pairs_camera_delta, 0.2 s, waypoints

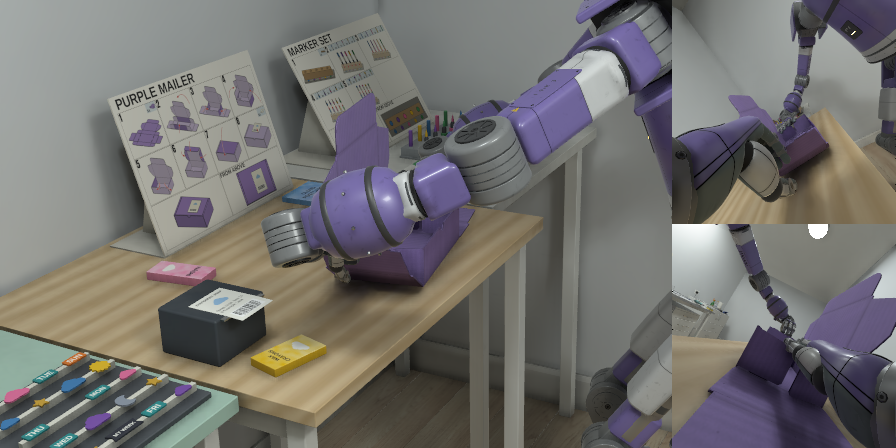R 154 19 2087, -12 95 -29, -40 -32 -86, 30, tips 49 104 79, 27 143 97, 4 154 102, -17 142 101. L 19 65 1736, 21 64 74, -26 77 -59, 23, tips 15 -28 124, 21 -65 125, 4 -66 126, -12 -67 122. Base. Camera 1548, -5 -93 -36

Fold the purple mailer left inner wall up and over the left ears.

R: position x=+3 y=+11 z=+4 rotation rx=+0.3 ry=+0.4 rz=-1.5 grip=+3 thumb thumb_x=+4 thumb_y=-3 thumb_z=+3 index index_x=+0 index_y=+0 index_z=+0 middle middle_x=+0 middle_y=+0 middle_z=+0 ring ring_x=-3 ring_y=-3 ring_z=+2 | L: position x=+0 y=+5 z=+6 rotation rx=+0.5 ry=+0.0 rz=-0.1 grip=-1 thumb thumb_x=+0 thumb_y=+0 thumb_z=+0 index index_x=+0 index_y=+0 index_z=+0 middle middle_x=+0 middle_y=+0 middle_z=+0 ring ring_x=+0 ring_y=+0 ring_z=+0 | base forward=+0 left=+0 turn_left=+0.0
